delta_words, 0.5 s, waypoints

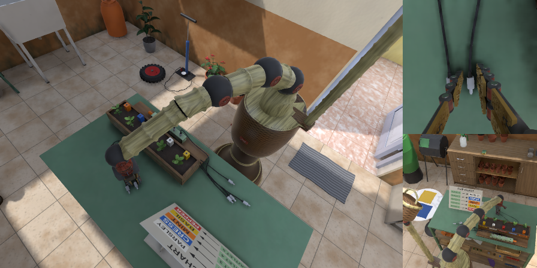R -239 896 290, -1 100 0, 85 1 53, 26. Base. Camera 920, 8 84 54, 100 -9 0

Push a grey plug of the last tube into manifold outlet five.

R right 1 down 2 tipaway 0 close 26
